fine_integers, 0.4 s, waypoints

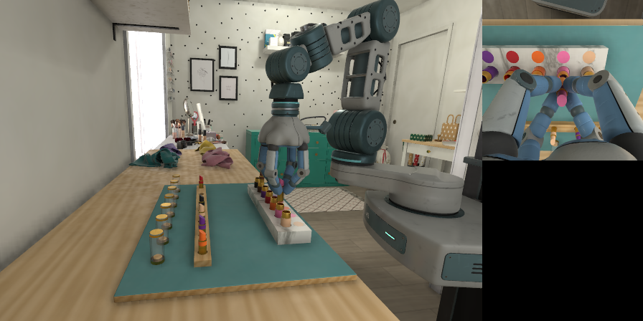R 400 34 114, 0 -1 -100, 54 84 -1, 10, tips 0 -15 157, 14 0 157, 0 14 157, -15 0 157. Base. Camera 466 597 282, 5 -98 -20, -100 -5 2
40044,3419,11382,8866,30136,-196,1008,0,-1541,15672,1446,0,15691,0,1366,15724,-1486,0,15661,0,0,0

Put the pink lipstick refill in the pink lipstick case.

40056,3411,8847,8853,30115,-152,0,0,-937,15373,477,-100,15210,0,360,15221,-573,-100,15169,14,0,-5
